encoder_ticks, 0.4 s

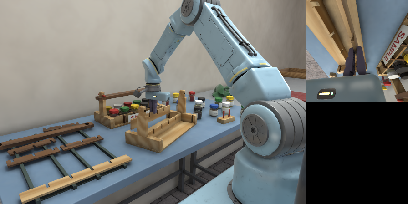R joints 21 44 9 90 -21 57 50, 606 -136 91, -3 4 -100, 96 27 -1, 5. Torso joints 519. Base. Camera -94 486 383, 72 -64 -26, -67 -75 0
2282,2548,2155,3072,1804,2694,2615,5,519,0,0,2048

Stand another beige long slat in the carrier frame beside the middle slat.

2278,2557,2150,3072,1803,2681,2622,0,519,0,0,2048
